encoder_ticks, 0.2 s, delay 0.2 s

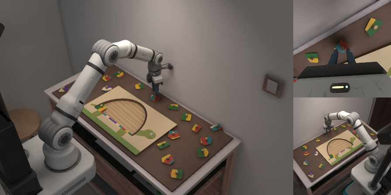R joints -5 49 77 0 54 28, 706 54 870, 1 0 -100, -39 -92 0, 26. Torso joints 474. Base. Camera -346 -1012 2068, 52 57 -64, 72 -70 -3
1993,2602,2927,2044,2660,2365,26,474,0,0,2048

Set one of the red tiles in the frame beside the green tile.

1992,2624,2937,2043,2627,2367,26,474,0,0,2048
